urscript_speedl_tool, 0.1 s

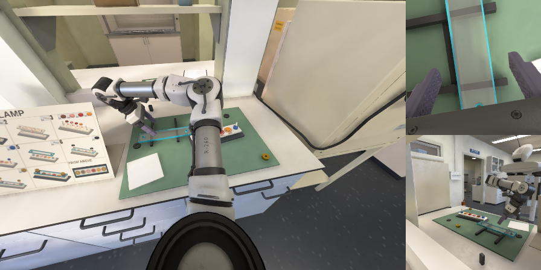R -231 421 469, 46 88 13, 27 0 -96, 84. Base. Head 3 46. Camera 518, 0 71 70, 100 0 0

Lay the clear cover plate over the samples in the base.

speedl(in_tool([-0.064, -0.020, 0.028, -0.07, -0.03, 0.10]), a=5)
rq_move(61)
set_base([0.000, 0.000, 0.00])
set_head([0.00, 0.00])
